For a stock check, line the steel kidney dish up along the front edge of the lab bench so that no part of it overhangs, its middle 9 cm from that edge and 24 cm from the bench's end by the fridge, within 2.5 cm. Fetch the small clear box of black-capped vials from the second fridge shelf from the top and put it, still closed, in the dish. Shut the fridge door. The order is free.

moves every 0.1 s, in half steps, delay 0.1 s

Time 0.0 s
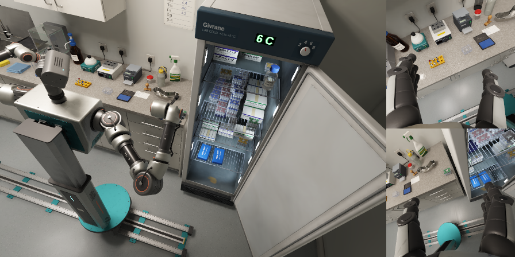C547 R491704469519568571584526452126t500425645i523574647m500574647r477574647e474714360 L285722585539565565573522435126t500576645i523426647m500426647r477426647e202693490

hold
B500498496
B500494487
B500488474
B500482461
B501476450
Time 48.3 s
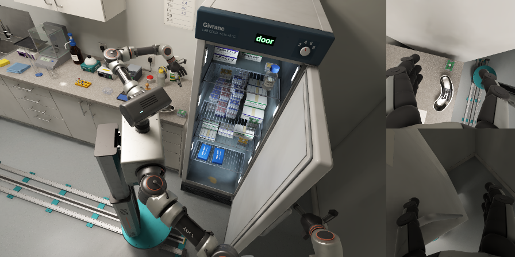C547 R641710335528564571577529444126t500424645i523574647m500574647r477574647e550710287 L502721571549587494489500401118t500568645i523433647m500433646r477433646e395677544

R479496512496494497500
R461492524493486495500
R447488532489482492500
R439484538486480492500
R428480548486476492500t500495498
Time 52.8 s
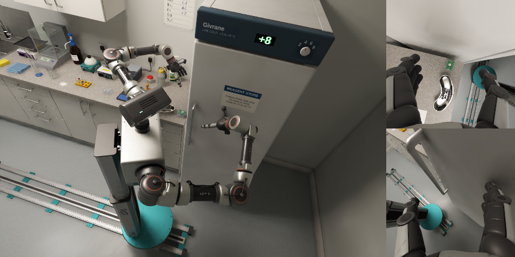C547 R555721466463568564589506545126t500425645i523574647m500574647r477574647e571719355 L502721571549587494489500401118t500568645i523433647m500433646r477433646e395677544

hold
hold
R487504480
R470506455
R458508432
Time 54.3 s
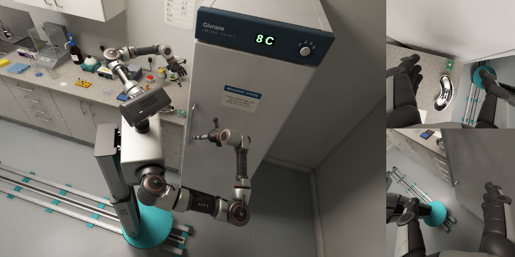C547 R542724446464568564589506545126t500425645i523574647m500574647r477574647e570724336 L501721571550587494489500401118t500568645i523433647m500433646r477433646e395677544

hold
hold
hold
hold
hold
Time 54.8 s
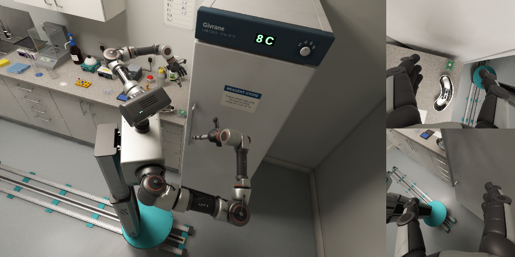C547 R542724446464568564589506545126t500425645i523574647m500574647r477574647e570724336 L501721571549587494489500401118t500568645i523433647m500433646r477433646e395677544

hold
hold
hold
hold
hold
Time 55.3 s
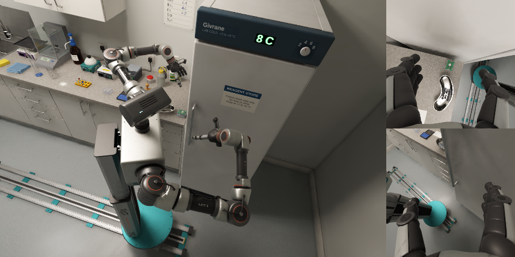C547 R542724446464568564589506545126t500425645i523574647m500574647r477574647e570724336 L501721571549587494489500401118t500568645i523433647m500433646r477433646e395677544

done
